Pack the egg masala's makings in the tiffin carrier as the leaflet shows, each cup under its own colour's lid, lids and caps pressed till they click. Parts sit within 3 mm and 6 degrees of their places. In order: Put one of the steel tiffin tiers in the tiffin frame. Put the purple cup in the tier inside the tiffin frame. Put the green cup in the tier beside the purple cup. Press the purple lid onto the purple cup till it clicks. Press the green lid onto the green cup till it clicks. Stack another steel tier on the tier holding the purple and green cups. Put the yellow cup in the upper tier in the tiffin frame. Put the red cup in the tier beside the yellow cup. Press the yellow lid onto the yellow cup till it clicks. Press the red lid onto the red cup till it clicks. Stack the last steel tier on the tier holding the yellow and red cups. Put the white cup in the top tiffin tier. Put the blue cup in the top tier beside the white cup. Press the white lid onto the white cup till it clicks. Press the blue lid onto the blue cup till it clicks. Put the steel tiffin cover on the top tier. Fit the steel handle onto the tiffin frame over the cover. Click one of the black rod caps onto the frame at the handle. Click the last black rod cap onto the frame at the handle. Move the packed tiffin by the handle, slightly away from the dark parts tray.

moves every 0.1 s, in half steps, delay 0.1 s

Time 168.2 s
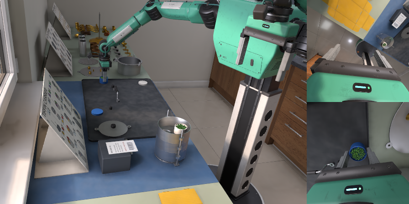C527 R442679663500600500470500595052e513564672 L575557416500600500441500581110e663530402

R502496499500500500490
R502484499500500500490
R502466499
R503440497
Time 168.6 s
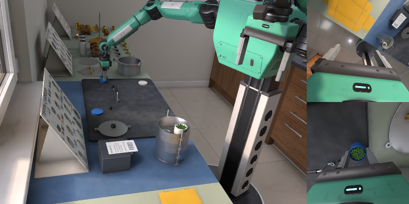C527 R442677663500600500470500595052e513563673 L574557416500600500441500581110e663530402

R506416493
R517408473
R529414446
R540430425
